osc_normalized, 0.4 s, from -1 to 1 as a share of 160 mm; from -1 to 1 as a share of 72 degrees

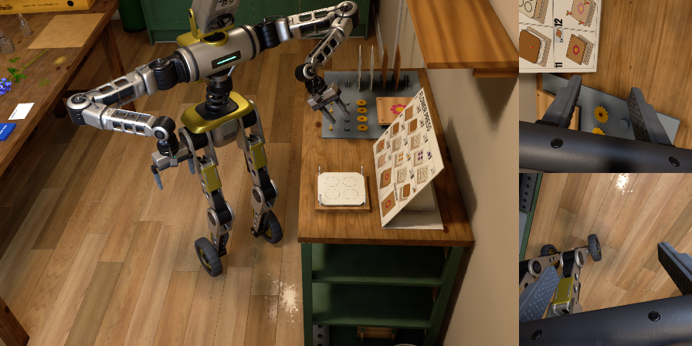R 300 -340 124, 0 0 -100, 0 -100 0, 110. L 409 276 157, 49 35 -80, -60 -53 -60, 52. Base. Camera 1560 -718 1253, -65 36 -67, 54 84 -8

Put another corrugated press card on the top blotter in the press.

[0.000, 0.000, 0.000, 0.000, 0.000, 0.000, -1.00, -0.167, 0.553, 0.044, -0.114, 0.137, 0.037, 0.06, 0.000, 0.000, 0.000]
